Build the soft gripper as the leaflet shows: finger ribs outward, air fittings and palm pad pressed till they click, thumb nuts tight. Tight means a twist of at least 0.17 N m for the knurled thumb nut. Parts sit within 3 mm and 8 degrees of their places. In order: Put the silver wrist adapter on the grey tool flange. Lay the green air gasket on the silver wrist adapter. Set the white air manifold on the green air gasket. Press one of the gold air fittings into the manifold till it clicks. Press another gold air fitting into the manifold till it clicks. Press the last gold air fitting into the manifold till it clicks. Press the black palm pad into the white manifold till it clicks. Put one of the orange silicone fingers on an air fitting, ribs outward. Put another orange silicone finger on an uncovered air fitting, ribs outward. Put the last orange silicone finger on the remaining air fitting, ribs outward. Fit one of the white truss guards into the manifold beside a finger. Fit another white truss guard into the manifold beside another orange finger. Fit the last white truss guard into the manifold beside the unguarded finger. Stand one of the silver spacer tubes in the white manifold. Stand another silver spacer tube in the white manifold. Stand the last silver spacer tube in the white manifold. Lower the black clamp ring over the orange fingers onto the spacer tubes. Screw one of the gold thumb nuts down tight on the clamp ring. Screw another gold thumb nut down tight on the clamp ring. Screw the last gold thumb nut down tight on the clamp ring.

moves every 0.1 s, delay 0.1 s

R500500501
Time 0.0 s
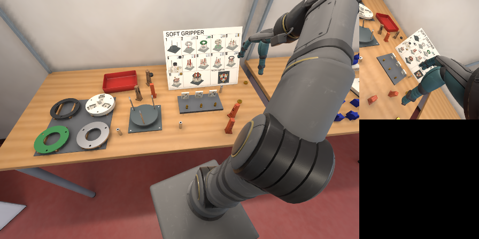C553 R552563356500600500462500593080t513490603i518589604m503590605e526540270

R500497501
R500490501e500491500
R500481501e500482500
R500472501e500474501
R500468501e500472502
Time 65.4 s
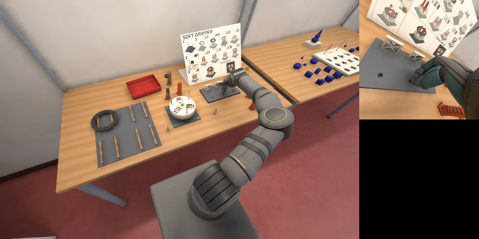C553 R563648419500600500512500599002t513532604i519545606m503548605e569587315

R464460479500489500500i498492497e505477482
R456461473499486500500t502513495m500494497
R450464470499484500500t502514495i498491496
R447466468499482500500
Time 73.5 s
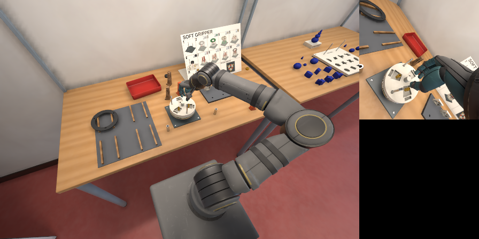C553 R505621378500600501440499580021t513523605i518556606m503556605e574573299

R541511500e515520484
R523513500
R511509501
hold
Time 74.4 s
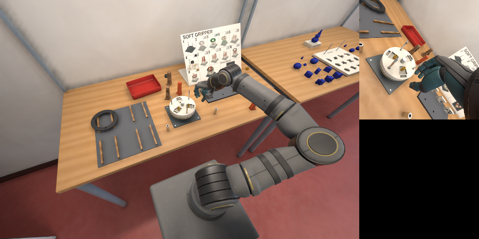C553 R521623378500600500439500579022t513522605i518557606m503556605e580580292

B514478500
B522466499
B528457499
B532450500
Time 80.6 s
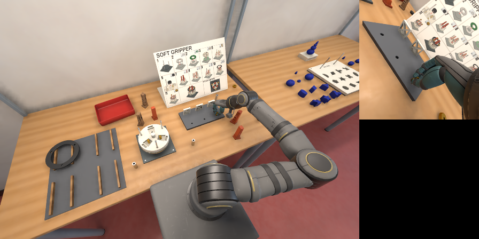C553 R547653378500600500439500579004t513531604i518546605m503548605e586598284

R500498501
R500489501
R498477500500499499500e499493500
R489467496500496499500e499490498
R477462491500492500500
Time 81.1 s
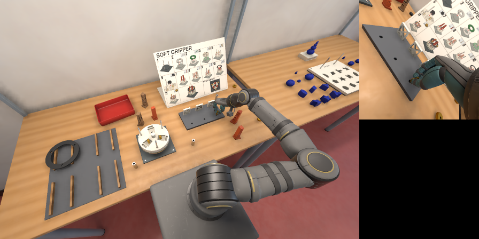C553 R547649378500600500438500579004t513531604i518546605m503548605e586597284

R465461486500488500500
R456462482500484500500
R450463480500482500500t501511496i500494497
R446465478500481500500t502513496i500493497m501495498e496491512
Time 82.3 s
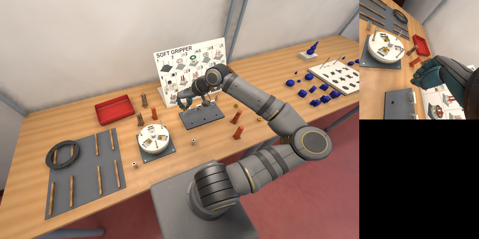C553 R499618358501600501405501530003t513531604i517546605m503548605e580586297

R437493474500477501500
R438499474500477501500t501509497i500495498m501495498
R441510476500479501500t501510497i500494498
R447521478500481501500t501511496i500493497e471503536
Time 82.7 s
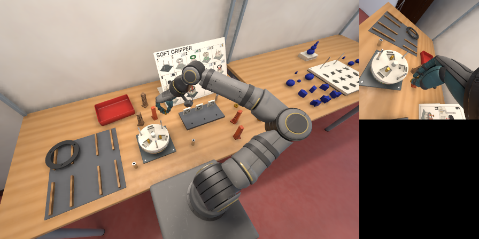C553 R476616349501600500400501503003t513531604i518546605m503548606e569582313

R458534483500485500500t501513495i499492497m500494497e477509530
R470543487500489501500
R482545492
R491541496
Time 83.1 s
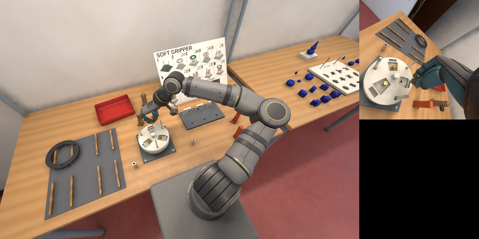C553 R465627344501600500401501489002t513532604i517546605m503548605e564584320

R497528498500499500500
hold
Rt500508497i500494498m501495498
hold
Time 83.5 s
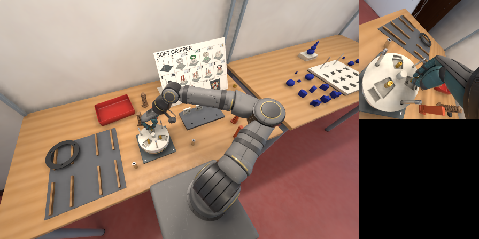C553 R464636343500600500401500487003t513532604i517546605m503548605e563587322

hold
hold
hold
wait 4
R500504500502500502500
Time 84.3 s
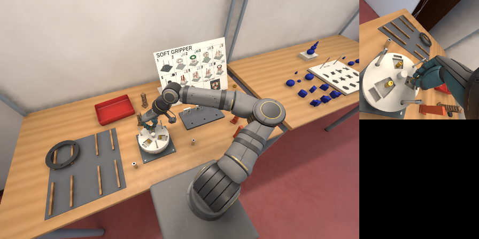C553 R464636343500600500401500488003t513531604i518546605m503548605e563587322

R500508499503500504500
R501511499503500504500
R501511499502500503500
R500510500
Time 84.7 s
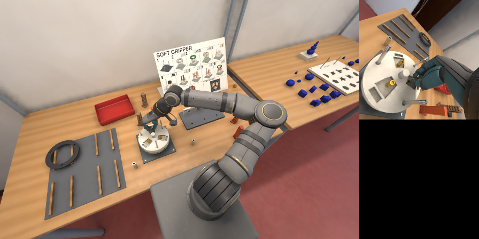C553 R464638343497600503401497488003t513531604i518546605m503548605e564588321

R500509500
R500506500
hold
hold
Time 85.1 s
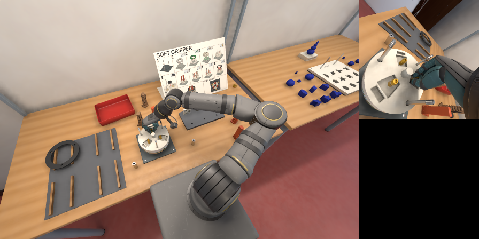C553 R464641343496600503401497488003t513531604i518546605m503548605e565589321

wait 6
R500501501
hold
hold
Rt500507498i499497499m500496498
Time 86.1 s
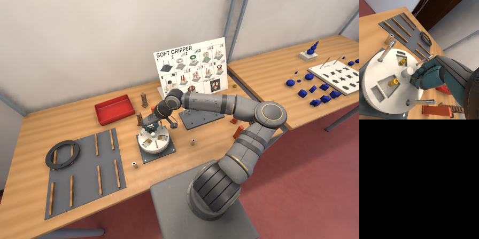C553 R464641343496600503401496488003t513531604i518546605m503548605e565589321

Rt500502500i500499500m500499500
Rt500499500i500501500m500501500
Rt500499500i500501500m500502500
Rt500498500i500502500m500502500
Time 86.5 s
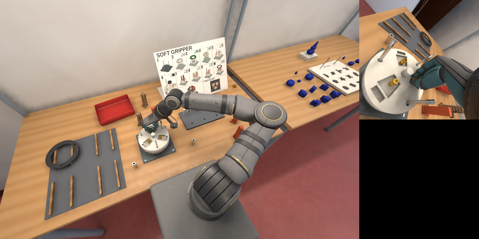C553 R464641343496600503401496488005t513530605i518547606m503548606e565589321

Rt500498500i500502500m500503500
Rt500496500i500504500m500504500
Rt500496500m500503500
Rt500495500
Rt500495500
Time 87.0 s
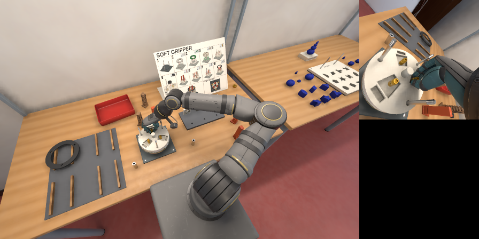C553 R464641343496600503401496488011t513528604i518550605m503553606e565589321

R501499501
R501496501499500499500t500495501
R501492501498500498500
R500490501497500497500t500500501i500502500
R500489501497500497500t499502500
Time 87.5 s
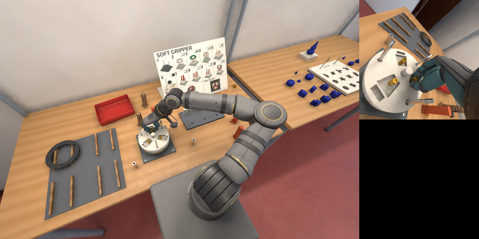C553 R464640343497600503401497488016t513523604i518552605m503553606e564589321

hold
R500495501m501500500
R500498501500500499500t500501500
hold
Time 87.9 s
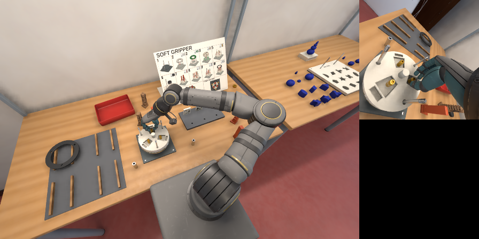C553 R464638343499600500401499488016t513525604i518553605m503553606e563587322

hold
hold
Rt500505500i500495500m500494500
hold
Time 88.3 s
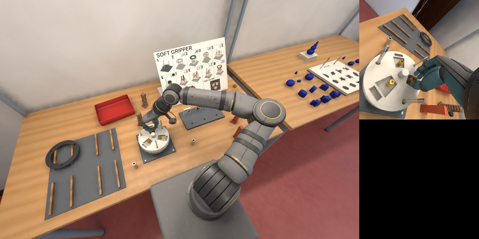C553 R464637344500600500401500488014t513526605i518553606m504552606e563587322

Rt500505500i500494500m500494500
Rt500505500i500494500m500494499
Rt500505500i500494500m500494500
Rt500505500i500494500
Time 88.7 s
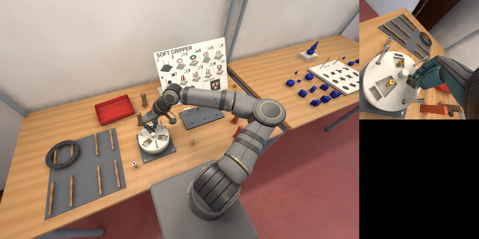C553 R464637344500600500401500488002t513531605i518546606m504545605e563587322

R500501500t500504500m500499500
R500504500t501510497i499491497m500496498e501505501
R500507500t502518493i498488495m500494497
R500508500t501513495i499492497m500496498
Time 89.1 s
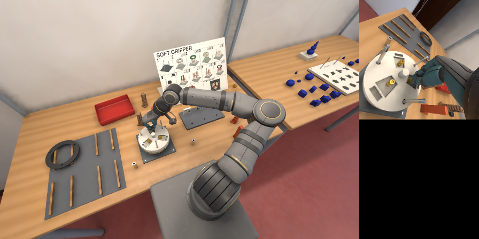C553 R464638343500600500401500488000t512535605i518541605m504542605e563587322

R501508501
Rt504519491i499487494m501494497
Rt507536475i496473483m501487492
Rt504522489i497484492m501493496
Rt507534477i496473483m501486492
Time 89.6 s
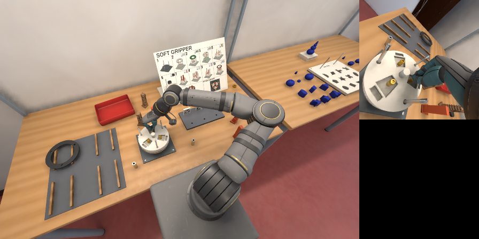C553 R464639344499600501401500488000t512539603i518542605m504541605e563588323

hold
hold
R500492501t506529481i496478487m501491494
R500478501t503509494i499495497m500507500
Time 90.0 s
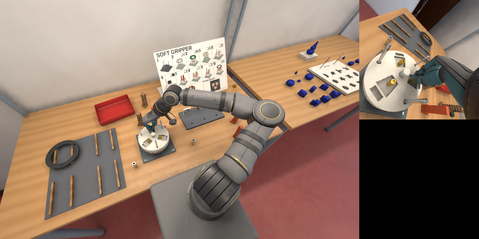C553 R464639344499600500401499488000t511540603i519541605m504539604e563588323

R500466501t501482502i501516501m499520502
R500461502500501500500t502471503i501528502m499527502
R496462511500505500500t501471503i500521501m499520501
R492465524500510500500i499515499m501512499
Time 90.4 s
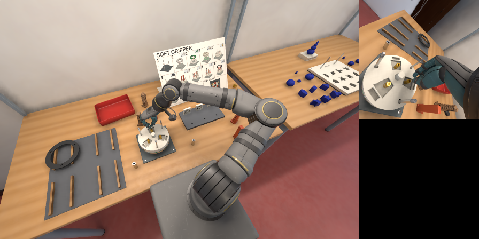C553 R464630344500600500401500488011t512530604i519552606m502555606e563585322

R487471538500516500500e482484508
R484477548500520500500m501503500
R482483553500523500500
R482487556500524500500
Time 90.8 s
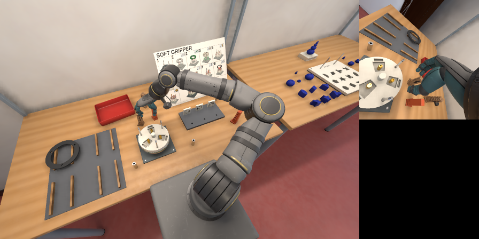C553 R461621353500600500400500502042t512512605i518567605m503566605e558580323

R481491557500525500500
R481494557501525501500e467489511
R481499557501525501500e465493512
R482503557501525501500e463497513
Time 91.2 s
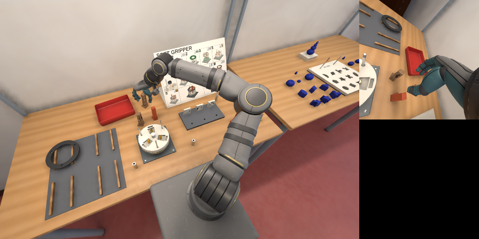C553 R455617371501600499404501529043t512511605i518567605m503567605e548575327

R482507557501525500500e460499513
R482511557501525500500e457503514
R481516557501525500500e455508513
R481521557501524500500e451515514
